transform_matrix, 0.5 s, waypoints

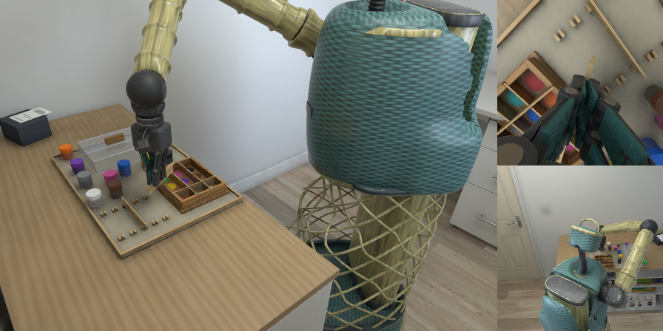R 637 182 97, 2 1 -100, 92 -40 2, 2. Base. Camera 494 992 623, -10 -84 -53, -99 11 2
matrix: 0.402 0.915 0.019 0.637 0.915 -0.403 0.006 0.182 0.013 0.015 -1.000 0.097; gripper: 0.002
base: 0.000 0.000 0.000

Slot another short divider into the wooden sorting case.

matrix: 0.818 0.571 0.068 0.586 0.570 -0.821 0.039 0.125 0.078 0.006 -0.997 0.090; gripper: 0.000
